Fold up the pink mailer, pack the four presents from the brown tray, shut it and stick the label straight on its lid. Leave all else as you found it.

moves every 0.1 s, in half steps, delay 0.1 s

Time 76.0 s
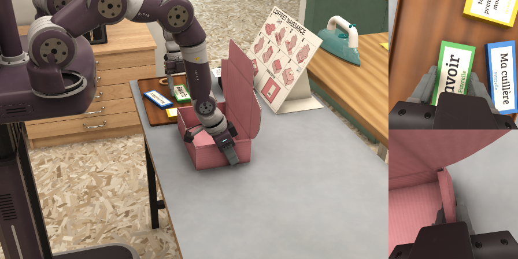C532 R525709539539592509525499403013e483589528 L481708653510594467404500471059e451593650

L501432488
L506446475
L515456448500502500500
L523458424
L529456404500504500500
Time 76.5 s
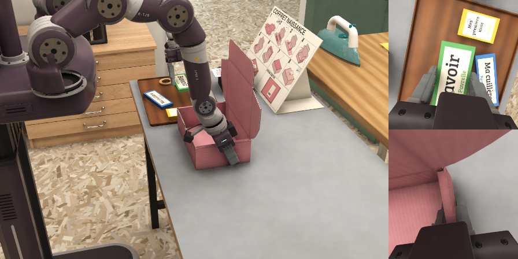C532 R525709540539592509525499403013e483589528 L483694646510594468404501472059e452579645

L534454392498504501500
L535458383498504501500
L535464381
L535478379497502499500
L535490379
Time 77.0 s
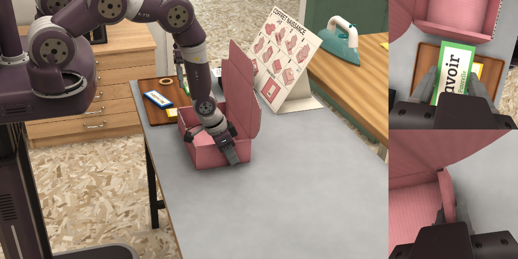C532 R525709539539592509525499403013e483589528 L493684617509594468403500474059e459567626

L534498377
L535502379
L536504376
L536504376499502498500
L535502379
